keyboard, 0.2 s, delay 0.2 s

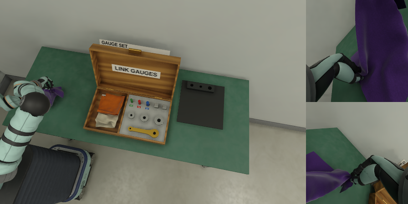R -613 950 465, 0 100 0, 20 0 98, 0, tips 12 30 105, 18 40 105, 1 42 106. L -774 1094 445, 0 100 0, -10 0 -100, 0, tips 12 -30 105, 17 -41 105, 4 -41 105. Base. Camera 1107, 0 93 36, 100 0 0

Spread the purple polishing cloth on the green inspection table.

R> r1 w1 L> a5 r14 w5 e1
